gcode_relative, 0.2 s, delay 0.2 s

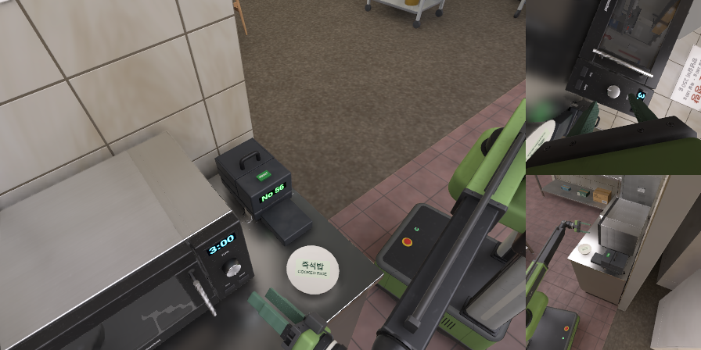R 291 892 1057, 100 -1 0, 1 59 81, 65. Camera 60 1042 1749, 51 -44 -74, -72 -68 -10

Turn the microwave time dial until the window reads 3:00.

G4 P0
